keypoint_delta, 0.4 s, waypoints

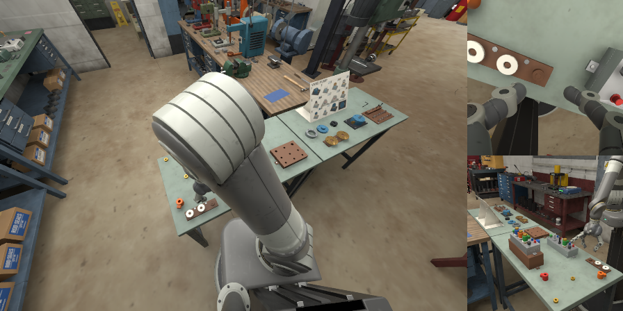R -121 750 315, 3 100 4, 67 -5 74, 49, tips 0 -37 176, 30 124 157, 0 35 178, -30 124 157. Base. Camera 867, 0 81 59, 100 0 0

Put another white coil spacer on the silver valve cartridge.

R454553457530501480455501524t500499500i500500500m500500500r500500500 B500500500
